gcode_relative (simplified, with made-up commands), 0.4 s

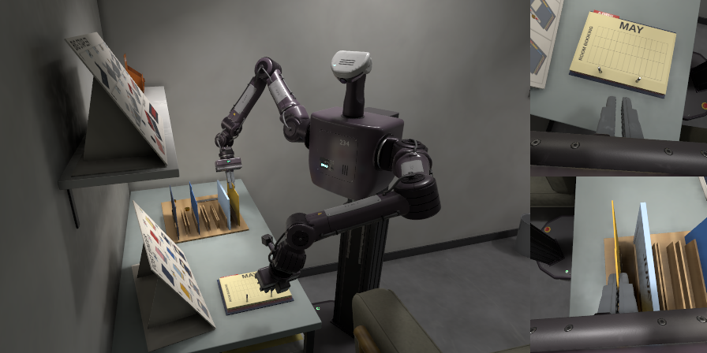R 227 -475 162, 21 48 -85, 91 -41 0, 2. L 532 81 120, -15 -50 -85, -96 29 0, 7. Base. Camera 1115 687 834, -63 -67 -40, -73 68 0

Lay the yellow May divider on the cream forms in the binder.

T1 G91 G1 X11.1 Y20.0 Z64.4 A11.4 B-3.3 C-2.0 S0.0
T2 G91 G1 X0.0 Y0.0 Z0.0 A0.0 B0.0 C0.0 S8.6
